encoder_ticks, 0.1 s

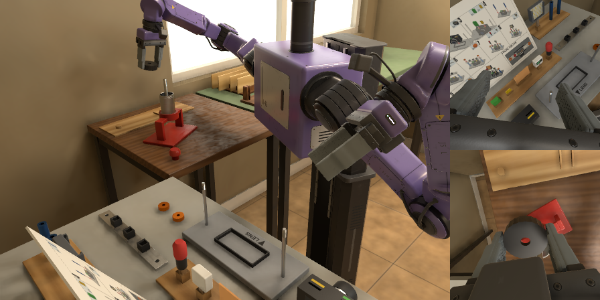R joints 145 84 65 111 42 139 -146, 427 -431 266, 19 -11 -97, -87 -47 -12, 59. L joints 149 137 101 134 56 131 -78, 259 489 294, 79 -11 -60, -36 -87 -32, 94. Torso joints 711. Base. Camera 541 941 577, -24 -86 -44, -96 29 -4
3700,3000,2785,3309,2523,3631,392,59,3742,3611,3192,3569,2681,3539,1163,94,711,0,0,2048

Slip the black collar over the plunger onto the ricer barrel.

3706,2965,2777,3333,2602,3714,319,55,3742,3610,3192,3570,2681,3539,1164,94,711,0,0,2048
